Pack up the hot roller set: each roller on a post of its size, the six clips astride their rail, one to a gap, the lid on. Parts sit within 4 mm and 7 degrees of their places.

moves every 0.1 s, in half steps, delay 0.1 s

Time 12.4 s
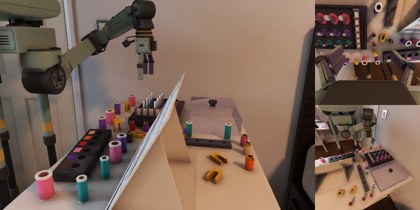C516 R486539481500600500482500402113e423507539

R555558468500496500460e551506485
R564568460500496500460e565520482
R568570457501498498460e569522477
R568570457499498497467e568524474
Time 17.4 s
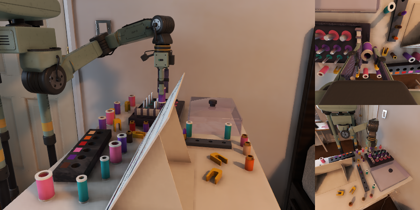C516 R503551481500600499484499401028e432509536

R502500606e457508518
R502500606500502500500e455486511
R504500608501504498500e459484508
R502500608e469498508
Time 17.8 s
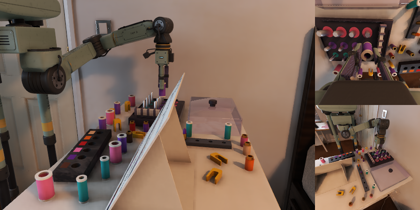C516 R504551508499600499482499402028e422510540

R503500604503502499500e480510507
R504500602502502501500e490508505
R503500600502502501500e495504502
R503500582e497504501
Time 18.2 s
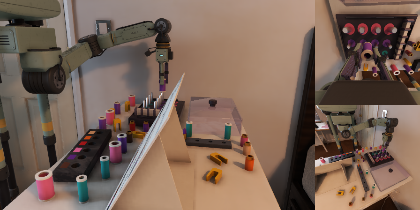C516 R504551531499600499480499402028e417511541

R502502563503502499500e499506502
R501502541e502502501
R501500524
R502500511
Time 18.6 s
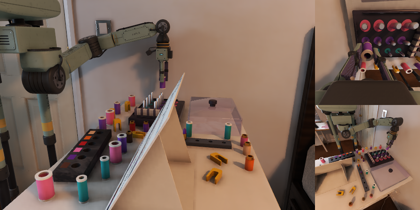C516 R505551545500600500479500402028e417512542

R501500503
hold
hold
hold
R500506500
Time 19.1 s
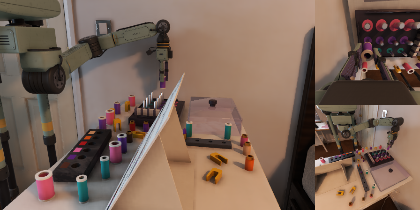C516 R505551547500600500479500402028e417512542

R498516499498498499500
R497532501
R497544501
R498552499e495520507
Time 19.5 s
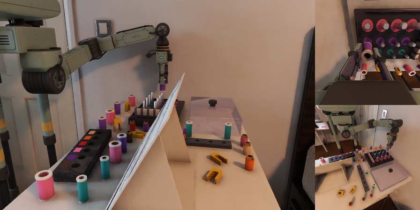C516 R505556548500600500480500402028e417514542

R500552500
R500544500
R500536500
R500524500
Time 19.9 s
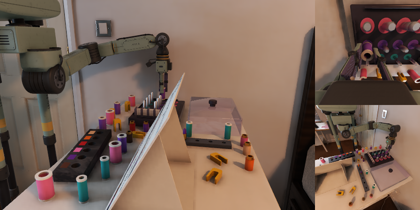C516 R504567547500600500480500402028e415519544

R500512500500500500513
R500506500
hold
hold
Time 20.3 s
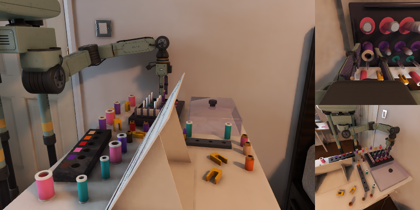C516 R504570547500600500480500402040e415521544

hold
R500484500
R501466498
R500438496e507464492
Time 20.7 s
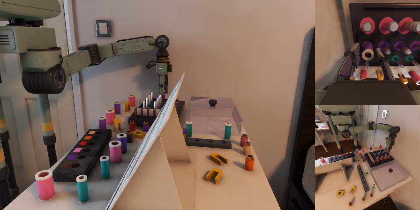C516 R504567547500600500480500402042e415521544

R496422488e506454490
R486442452500498500500e494464493
R477484414500498500512e478486500
R472504399e480496503
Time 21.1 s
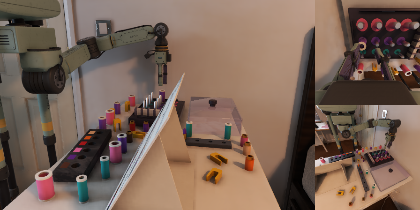C516 R502555540500600500481500402042e415513543

R469510396499498502500e484498502
R470514394e491498501
R472514395e498496499
R471514397497498501500e505496498
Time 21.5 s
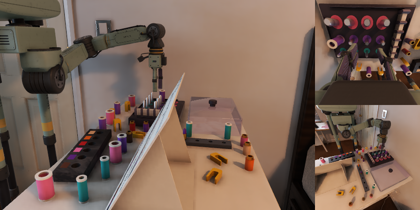C516 R496557517500600501482501402054e411512543

R470514394e510496497
R471512397e517492494
R470512392498498499500e524490492
R471514397e532486489
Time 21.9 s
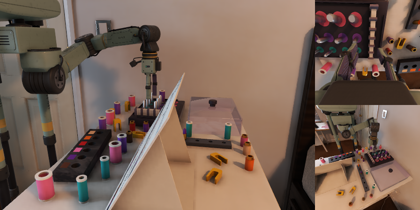C516 R490559494500600500483500402054e413510542

R471514397499498502500e539484487
R472514395e548482482
R472512393497498501500e554480478
R472512393e562484472
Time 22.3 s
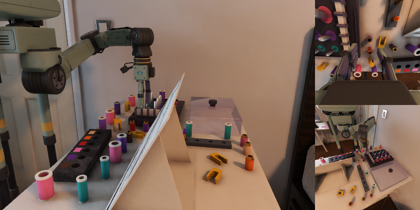C516 R483562471500600501484501401054e422506539

R470512394e576510474
R471512397e584512466
R473512398498498499500e585500451
R472514395e594512444
